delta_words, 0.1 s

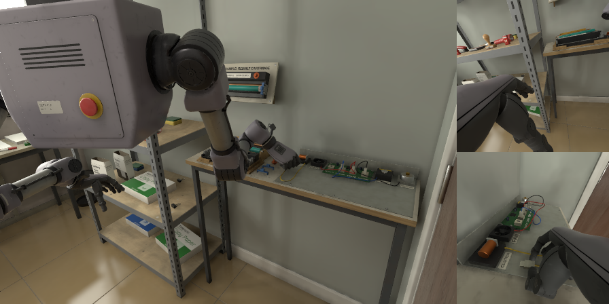R 239 488 994, 32 89 32, 69 1 -72, 3, tips 14 32 109, 22 54 110, 5 45 63, -12 42 56, -28 40 51. L -464 490 817, 38 92 2, -11 7 -99, 96, tips 15 12 123, 26 -105 124, 5 -106 125, -16 -106 122, -40 -102 103. Base. Camera 503, -2 38 93, 100 7 0

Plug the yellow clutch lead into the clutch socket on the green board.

R right 8 up 12 near 2 tipnear 7 ccw 5 tipright 1 close 3t502511495i499491494m500501498r500501499l500500500 L right 0 B500500500
